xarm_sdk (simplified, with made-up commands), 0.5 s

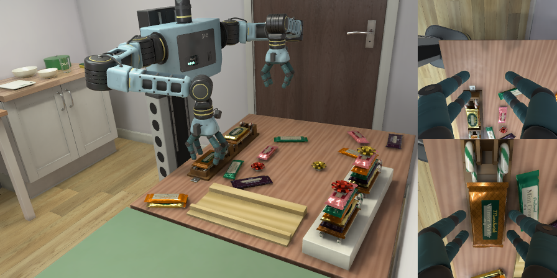R 453 -290 48, 0 0 -100, 97 26 0, 63, tips 19 -40 131, 19 40 131, -19 40 131, -19 -39 131. L 403 140 170, 0 0 -100, 97 24 0, 53, tips 18 34 131, 19 -35 131, -19 -35 131, -19 34 131. Base. Camera 1193 -928 544, -69 60 -41, 68 72 -8
right.set_servo_cartesian([452.9, -290.1, 47.5, -179.9, 0.0, 104.8])
right.set_gripper_position(483)
right.move_thumb(18.7, -39.6, 130.6)
right.move_index(18.6, 40.1, 130.9)
right.move_middle(-18.6, 40.0, 130.8)
right.move_ring(-18.6, -39.5, 130.9)
left.set_servo_cartesian([402.9, 140.2, 169.9, 179.9, 0.3, 104.0])
left.set_gripper_position(401)
left.move_thumb(18.5, 34.4, 130.8)
left.move_index(18.6, -34.5, 131.0)
left.move_middle(-18.6, -34.8, 131.0)
left.move_ring(-18.6, 34.5, 130.7)
base.move(0.0, 0.0, 0.0)

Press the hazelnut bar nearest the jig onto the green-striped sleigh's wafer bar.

right.set_servo_cartesian([553.3, -278.2, 79.2, -180.2, -0.3, 79.1])
right.set_gripper_position(482)
right.move_thumb(18.7, -39.8, 130.6)
right.move_index(18.6, 39.7, 130.9)
right.move_middle(-18.6, 39.6, 130.8)
right.move_ring(-18.6, -40.0, 130.9)
left.set_servo_cartesian([403.0, 140.4, 169.8, 179.9, 0.3, 104.0])
left.set_gripper_position(405)
left.move_thumb(18.5, 34.2, 130.8)
left.move_index(18.6, -34.7, 131.1)
left.move_middle(-18.6, -35.5, 131.0)
left.move_ring(-18.6, 35.1, 130.7)
base.move(0.0, -0.1, 0.0)
